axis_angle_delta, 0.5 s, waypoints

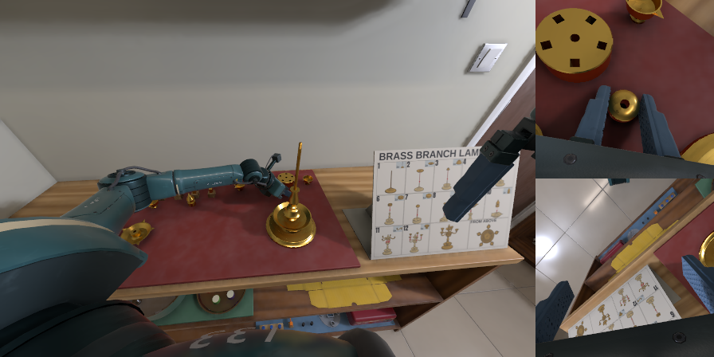R 320 -148 343, 0 0 -100, 0 100 0, 110. L 606 204 31, 61 -34 -72, -49 -87 -1, 30. Base. Head 26 37. Camera 107 38 486, 72 35 -60, 44 -90 0

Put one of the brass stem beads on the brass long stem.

right position: 0.0 0.0 0.0
left position: -0.1 0.1 3.3; rotation: 0.00 -0.07 -1.00 0.5; gripper: 0.0
base: 0.0 0.0 0.1
